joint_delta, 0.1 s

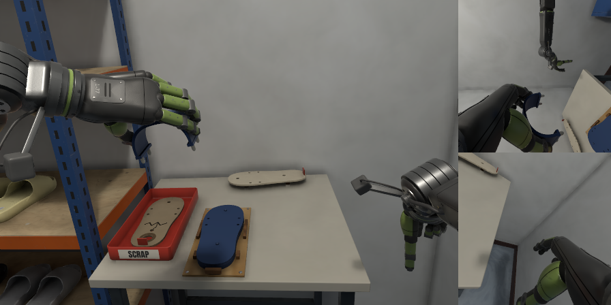R joints 97 50 -100 75 -112 54 -137, 655 -348 875, 7 -1 -100, 99 -15 7, 93, tips 15 -7 124, 23 101 125, 6 101 125, -10 40 66, -22 39 60. L joints 101 34 -52 124 66 -83 1, 433 39 1161, 78 5 -62, -23 95 -20, 85, tips 15 4 124, 21 -97 126, 4 -95 126, -12 -92 122, -28 -93 108. Torso joints 299. Base. Camera 10 -244 1299, 87 36 -33, 36 -93 -8

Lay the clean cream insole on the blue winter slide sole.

R498497500493503498496501t500500500i500501500m500500500r500500500l500500500 L498499498496498502497485t502472500i499519502m500508500r500500500l500500500 B508498508
